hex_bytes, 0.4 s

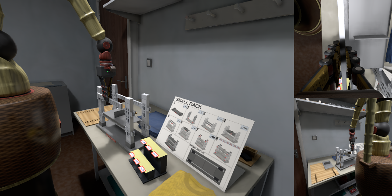R -220 242 807, 0 100 0, 75 0 67, 9. Base. Camera 514, 0 29 96, 100 -1 0

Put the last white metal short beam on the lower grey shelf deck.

7F681980B800800800FF1800800800
